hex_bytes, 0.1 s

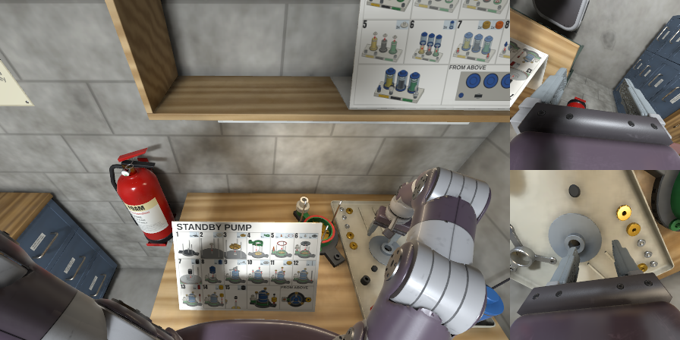R 446 722 414, -1 100 1, -87 -1 49, 58. L -384 589 118, 1 100 0, -96 1 -28, 94. Base. Camera 805, 0 69 72, 100 0 0

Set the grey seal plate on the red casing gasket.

7F776F81E7F57EE81A60E800800800800800800000800800800
